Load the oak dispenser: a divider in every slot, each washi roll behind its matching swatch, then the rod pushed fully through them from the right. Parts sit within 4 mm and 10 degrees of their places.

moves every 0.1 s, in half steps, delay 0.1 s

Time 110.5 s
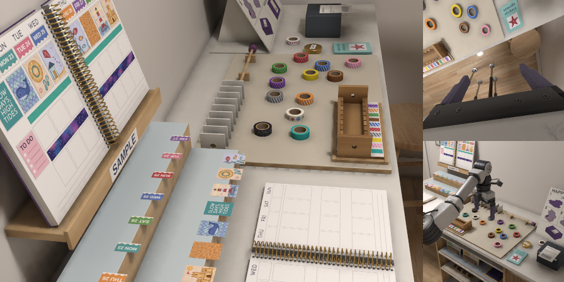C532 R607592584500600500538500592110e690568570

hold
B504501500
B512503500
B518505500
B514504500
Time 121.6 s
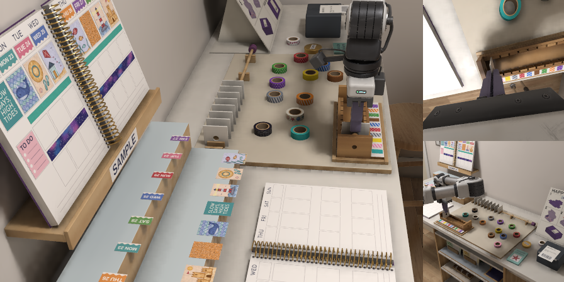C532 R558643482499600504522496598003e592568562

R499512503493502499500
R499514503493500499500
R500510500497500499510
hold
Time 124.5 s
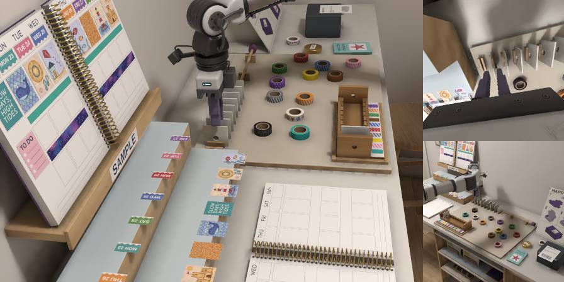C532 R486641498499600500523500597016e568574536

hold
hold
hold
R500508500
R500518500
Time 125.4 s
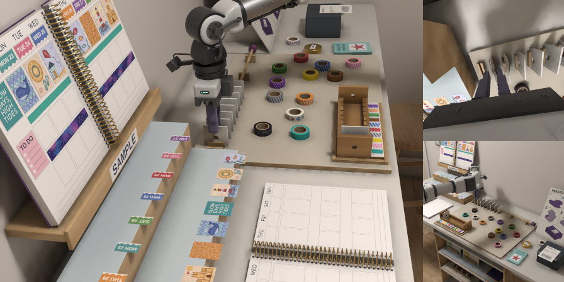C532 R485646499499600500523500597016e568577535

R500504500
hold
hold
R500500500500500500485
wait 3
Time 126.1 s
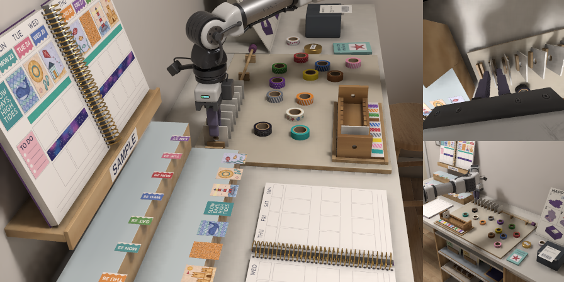C532 R485647499499600501523499597016e568577535

hold
hold
hold
hold
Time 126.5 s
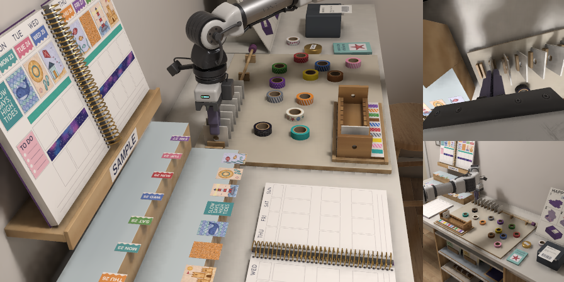C532 R485647499499600501523499597003e568578535

R500482500
R507466501
R537460497501502502500
R568464492503502501500
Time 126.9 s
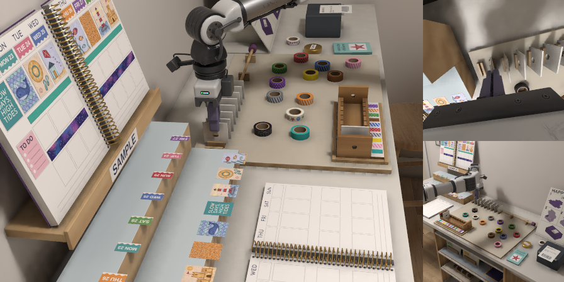C532 R486644498499600501523499597003e568576536

R596474489504502500500
R612482485506502499500
R620488483507502501500
R621488485507500501500e548484549
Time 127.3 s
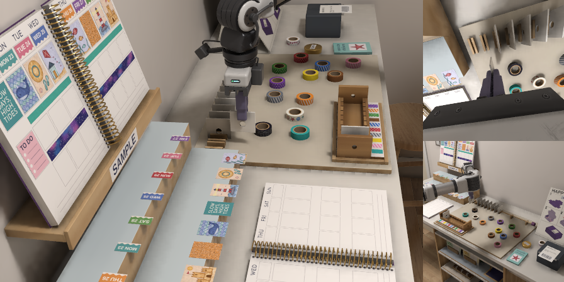C532 R504639496498600504524496597003e577570548

R621490485506500499500e548482545
R622490484506502499500e544478538
R621492482506502499500e538478530
R619492481504502500500
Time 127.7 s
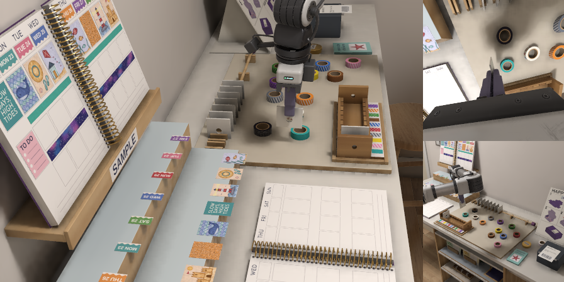C532 R529637493497600509525492596003e587565558

R617498478
R610504477
R580512481
R545516488
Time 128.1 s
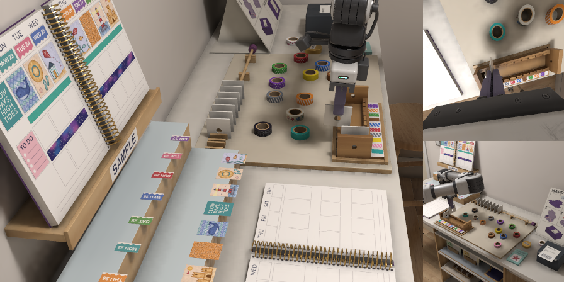C532 R553637489497599511526490596003e593562563

R518516495
R505512497
hold
hold
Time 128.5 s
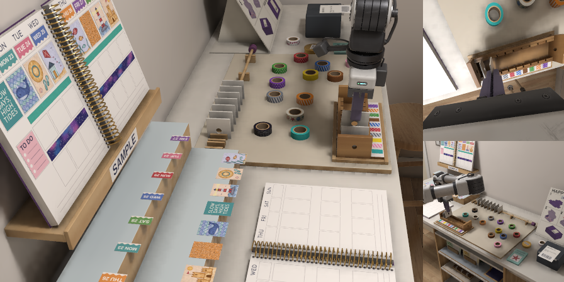C532 R559640488498599511526490596003e594563563

hold
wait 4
R500504500
R500508500501498502500
R499510498
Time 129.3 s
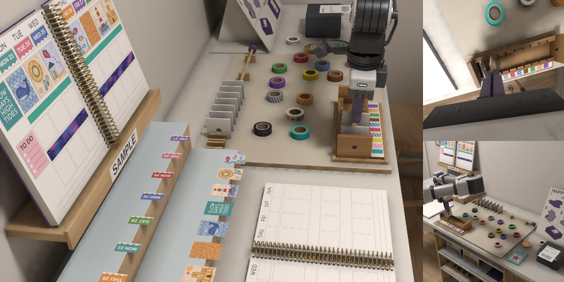C532 R559640488498599511526490596003e594563563

R499508498
R497504495
R498504492500502500500
R502504495
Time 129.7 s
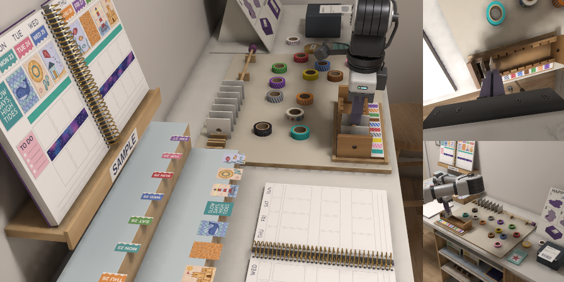C532 R559641487497599512525489596003e593564562

R506504499
R504504500
R502504499497500499500
R501504497496494497500
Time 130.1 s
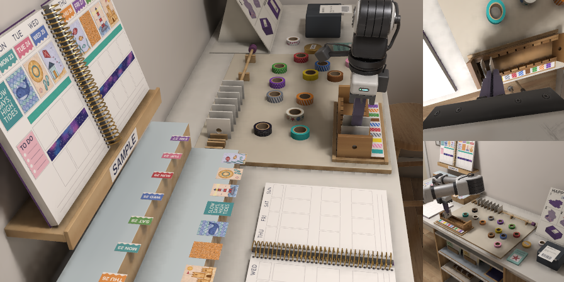C532 R559642487497599512526489596003e592564562

R500504496495488498500
R497506499489492497500
R497508504486500494500
R497504504
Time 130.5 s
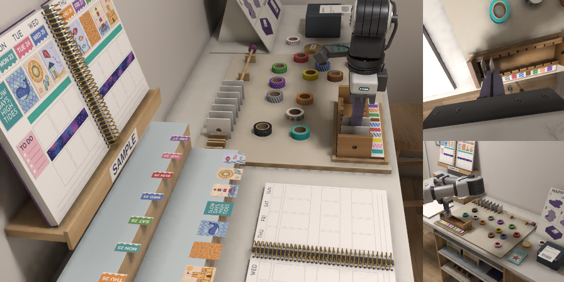C532 R559643487498600508521493597003e594565564

hold
hold
hold
R498506501496500500500
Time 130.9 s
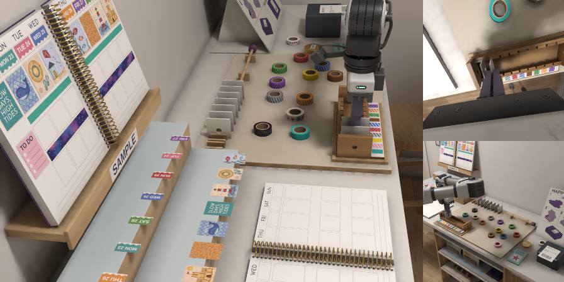C532 R559643487500600505522495597003e596567565

R499512503491502500500
R501514502
R500510500497500499510
hold
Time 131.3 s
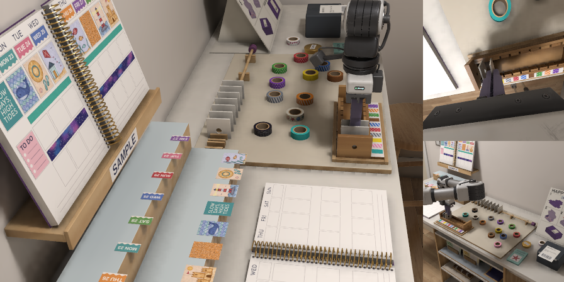C532 R559645488500600501523499597003e599569567

hold
hold
hold
hold
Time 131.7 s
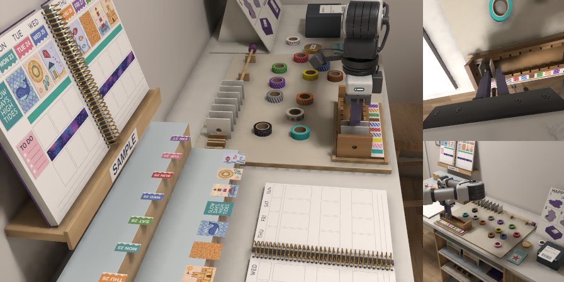C532 R559645488500600501522499597013e598569567

hold
hold
hold
R488486504
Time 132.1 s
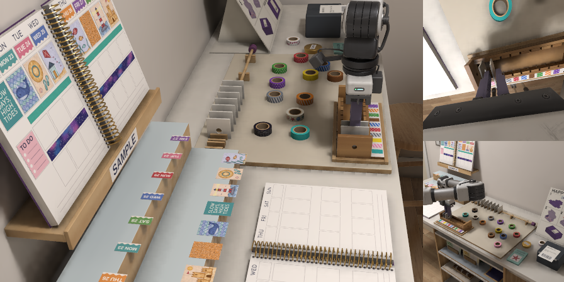C532 R559645488500600501522499597013e598569567

R472472508
R437468517e490492494
R405474524500500500503e476498483
R382486529e467504479
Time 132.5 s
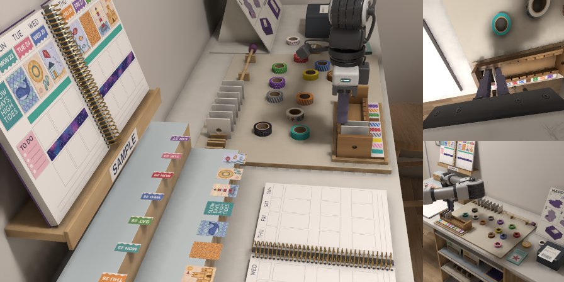C532 R550640490500600500522500597013e598567566

R373496534
R370502536
R370502536
R370504536501502502500
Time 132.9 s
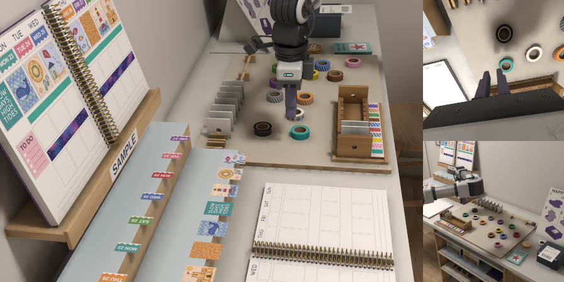C532 R523639497500600500522500597016e589569560

R370506536
R373510537
R382514534
R415516523
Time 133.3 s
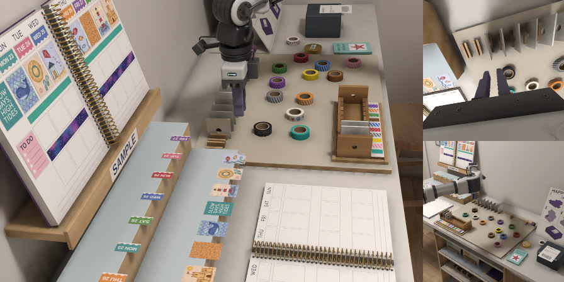C532 R497639504500600500523500597016e577571549

R450514512
R479508507
hold
R498502501
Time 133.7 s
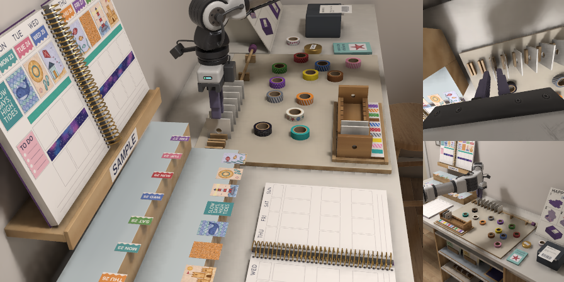C532 R487641507499600500523500597016e571574541

hold
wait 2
R500508500
R502516499
R501524497
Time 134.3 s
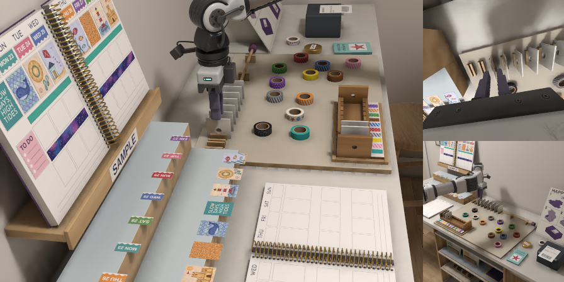C532 R487642507499600500523500597016e571574541

R502526499
R500520500
R500512500
hold
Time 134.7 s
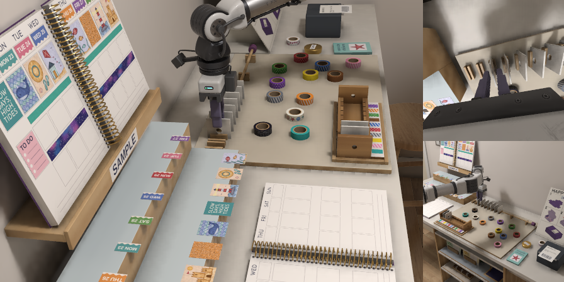C532 R487647506499600500523500597016e571577540

hold
R498500501500500500485
hold
R500500500
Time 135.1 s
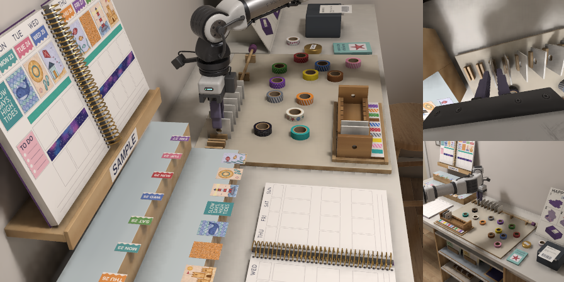C532 R487647506499600500523500597015e571577540

hold
hold
hold
hold
R502482499
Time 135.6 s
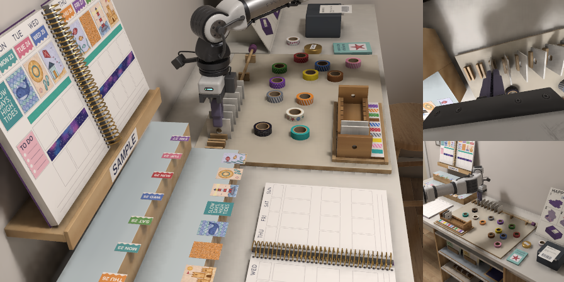C532 R487647506499600501523500597003e571577540

R508466498
R535458493502500499500
R566464488504500500500
R594474485505500502500
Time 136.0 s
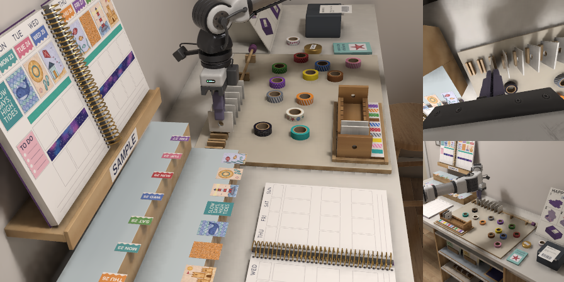C532 R490642506499600501523499597003e572574543

R612484481505502502500
R620488479506502499500
R620488479506502499500e551482546
R620488479506502499500
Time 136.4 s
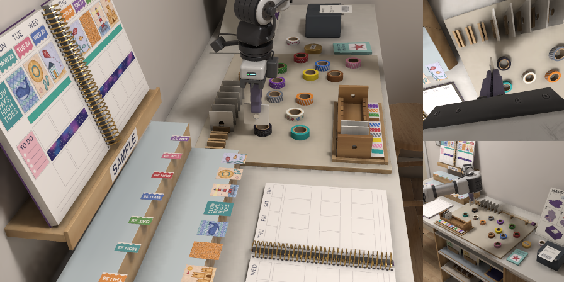C532 R512638502497600506524495597003e583567555

R620490479506502499500
R619492477506502499500
R619494477504502500500
R618500475
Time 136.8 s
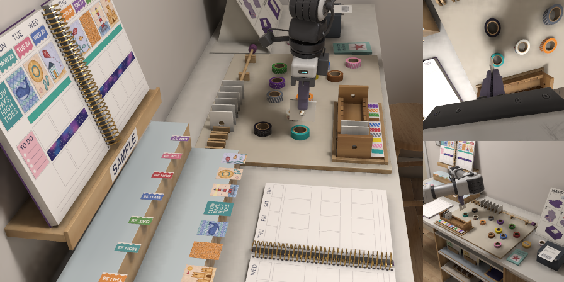C532 R536636498497599511525491596003e593563562

R609504475
R579510479
R545516488
R520516494
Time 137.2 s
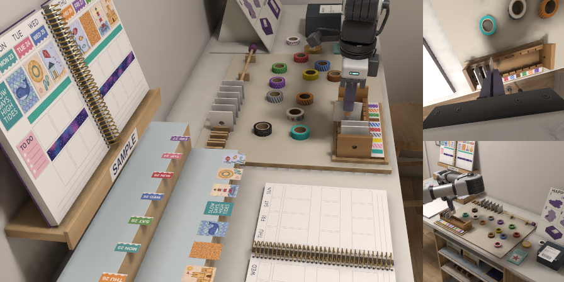C532 R558637493497599512526489596003e599561566

R506512499
R500506500
hold
hold
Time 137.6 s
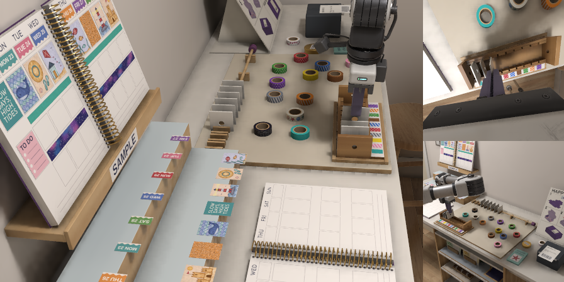C532 R560639493498599511526490596003e599562566

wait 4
R500504500501500502500
R500508500
R500510500
R500508500
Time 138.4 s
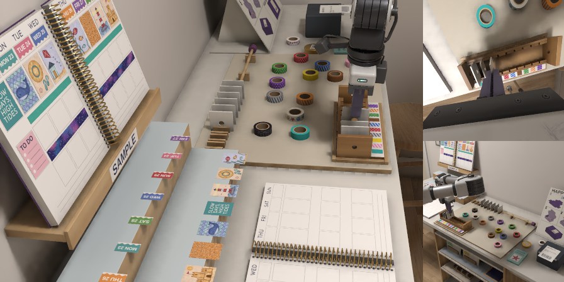C532 R560640493497599512526489596003e599562566

R500504496
R500504491
R503504492
R505504497
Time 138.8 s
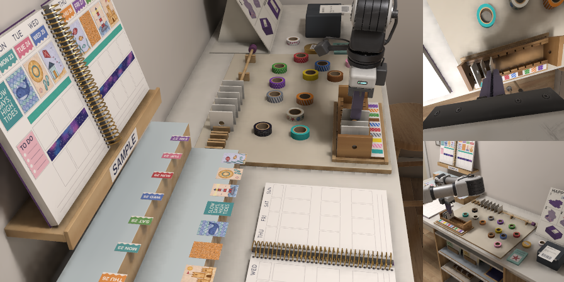C532 R560641492497599512526489596003e597562565

R504504500
R502504499497500499500
R501504497496494497500
R500504496495488498500
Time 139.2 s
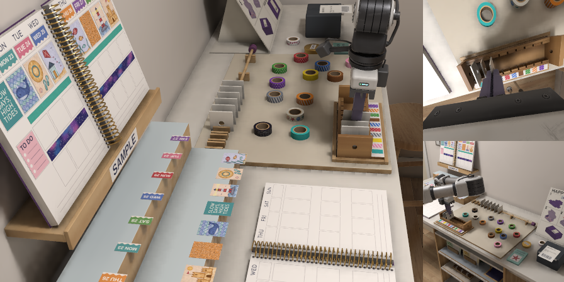C532 R561642492496599512526489596003e598563566

R499506498489492497500
R497508504486500494500
R496504502488502495500
hold
